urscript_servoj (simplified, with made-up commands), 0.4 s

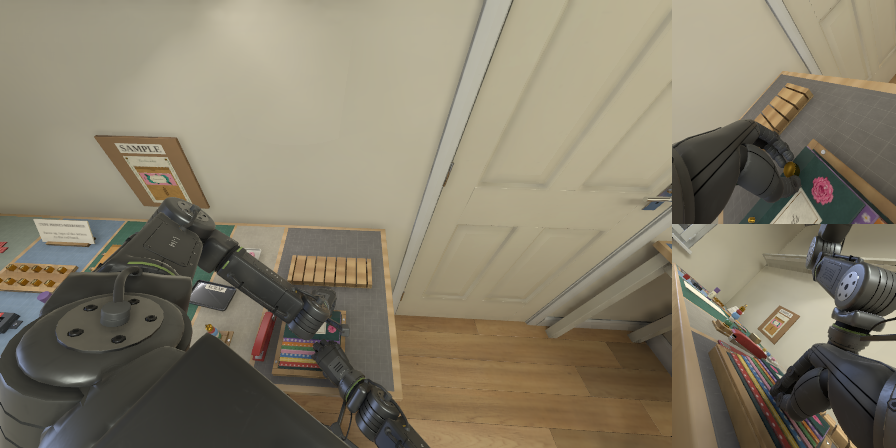R joints 11 9 -75 77 -22 7 35, 271 205 39, 17 63 -76, 20 73 65, 0, tips 9 35 101, 19 37 104, 3 41 106, -11 40 102, -23 40 92. L joints 55 55 -114 117 2 -70 118, 377 236 53, 0 -1 -100, -94 -33 0, 18, tips 13 -22 104, 20 -53 105, 5 -53 105, -8 -33 53, -18 -33 48. Torso joints 868. Base. Head 33 46. Camera 120 45 739, 58 38 -72, 54 -84 0
right: servoj([0.1936, 0.1586, -1.3100, 1.3518, -0.3893, 0.1178, 0.6095])
right: rq_move(255)
right: set_thumb([0.009, 0.035, 0.101])
right: set_index([0.019, 0.037, 0.104])
right: set_middle([0.003, 0.041, 0.106])
right: set_ring([-0.011, 0.040, 0.102])
right: set_little([-0.023, 0.040, 0.092])
left: servoj([0.9549, 0.9568, -1.9831, 2.0344, 0.0408, -1.2285, 2.0646])
left: rq_move(197)
left: set_thumb([0.013, -0.022, 0.104])
left: set_index([0.020, -0.053, 0.105])
left: set_middle([0.005, -0.053, 0.105])
left: set_ring([-0.008, -0.033, 0.053])
left: set_little([-0.018, -0.033, 0.048])
set_torso([0.868])
set_base([0.000, 0.000, 0.0000])
set_head([0.5721, 0.8024])

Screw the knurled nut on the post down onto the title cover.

right: servoj([0.1955, 0.1556, -1.3108, 1.3436, -0.3883, 0.1190, 0.6109])
right: set_thumb([0.008, 0.034, 0.102])
right: set_index([0.019, 0.039, 0.104])
right: set_middle([0.003, 0.039, 0.104])
right: set_little([-0.023, 0.039, 0.092])
left: servoj([1.0881, 1.0751, -2.1323, 1.9872, -0.1319, -0.6845, 1.6772])
left: rq_move(255)
left: set_thumb([0.015, -0.046, 0.096])
left: set_index([0.019, -0.043, 0.102])
left: set_middle([0.004, -0.042, 0.101])
left: set_ring([-0.008, -0.034, 0.051])
left: set_little([-0.018, -0.033, 0.047])
set_base([0.000, 0.000, 0.0002])
